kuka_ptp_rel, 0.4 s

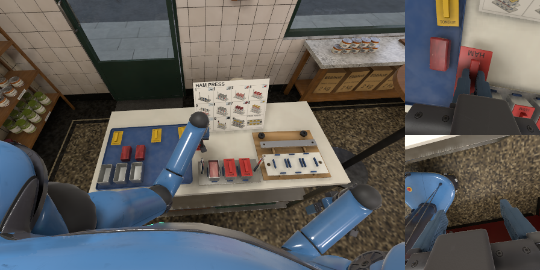R joints 44 -3 113 0 -110 -58, 317 -444 982, 0 0 -100, 23 -97 0, 94. L joints -15 13 94 -7 -99 27, 539 121 994, 18 8 -98, 24 -97 -4, 13. Torso joints 831. Base. Camera 99 13 1744, 54 10 -84, 19 -98 0

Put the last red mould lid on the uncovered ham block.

R: PTP_REL {A1 -0.01, A2 -0.05, A3 0.09, A4 0.00, A5 -0.02, A6 0.01}
L: PTP_REL {A1 -12.54, A2 -2.33, A3 2.47, A4 -3.01, A5 0.61, A6 11.66}
L: GRIP(6.0)
